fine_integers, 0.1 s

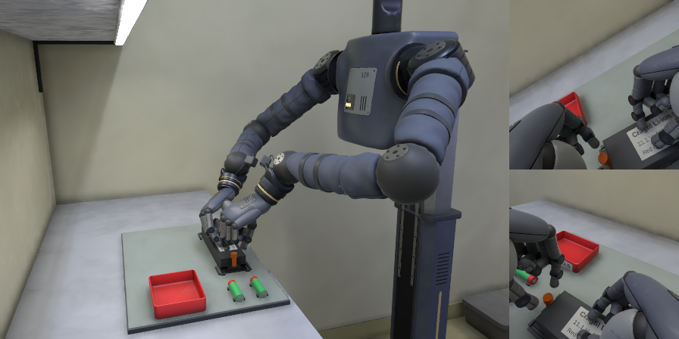R 474 -21 58, -11 50 -86, 97 25 2, 5, tips 19 32 124, 16 62 125, 6 44 75, -10 40 66, -22 39 59. L 469 58 77, 4 -18 -98, -100 0 -5, 13, tips 15 -27 125, 15 -66 125, 6 -44 74, -10 -40 66, -22 -39 60. Base. Camera 715 955 477, -30 -92 -23, -95 31 -1
47440,-2136,5808,-16386,-21258,-4760,549,1882,3210,12439,1589,6155,12473,635,4362,7477,-997,4022,6625,-2165,3884,5933,46948,5794,7730,21406,-21562,2394,1272,1518,-2720,12457,1532,-6618,12534,634,-4365,7430,-983,-4021,6610,-2156,-3893,5951,0,0,0

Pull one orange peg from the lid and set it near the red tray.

47212,-2208,4136,-16506,-21231,-4446,1165,1088,2884,12431,1390,6624,12567,596,4356,7435,-1000,4024,6628,-2153,3887,5996,47219,5882,7462,21393,-21544,2370,1233,1517,-2719,12458,1475,-6582,12553,629,-4356,7428,-999,-4030,6624,-2120,-3899,5987,-4,0,6
